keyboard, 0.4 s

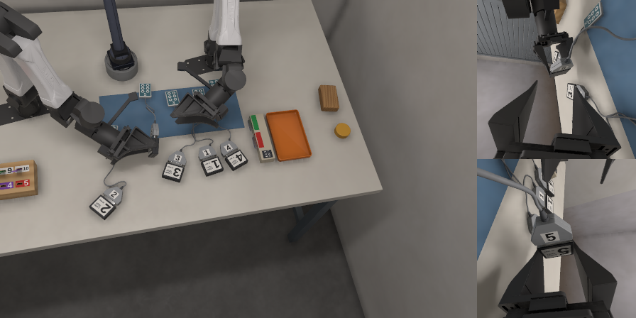R -78 1103 567, 87 33 -37, 26 -94 -23, 54. L -14 1061 640, -63 34 -70, 20 94 28, 66. Camera 1984, 13 89 44, 99 -15 0

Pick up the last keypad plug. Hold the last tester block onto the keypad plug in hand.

R> a14 f18 s10 k3 e2 j29 x10 L> d27 r15 w4 i5 q1 l30
